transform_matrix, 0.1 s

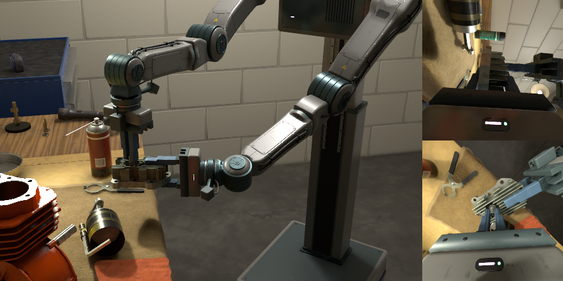R 813 -183 168, 0 0 -100, -3 100 0, 10. L 790 -143 124, 49 -87 -1, 0 -1 100, 46. Camera 1632 598 709, -76 -51 -41, -56 83 -1
right matrix: -1.000 -0.028 0.000 0.813 -0.028 1.000 0.003 -0.183 0.000 0.003 -1.000 0.168; gripper: 0.010
left matrix: 0.871 0.002 0.492 0.790 0.492 -0.008 -0.871 -0.143 0.002 1.000 -0.007 0.124; gripper: 0.046

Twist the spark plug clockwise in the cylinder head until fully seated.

right matrix: -0.794 0.608 -0.003 0.812 0.608 0.794 -0.005 -0.183 -0.001 -0.005 -1.000 0.168; gripper: 0.000
left matrix: 0.869 0.001 0.495 0.789 0.495 -0.002 -0.869 -0.143 0.000 1.000 -0.002 0.126; gripper: 0.036
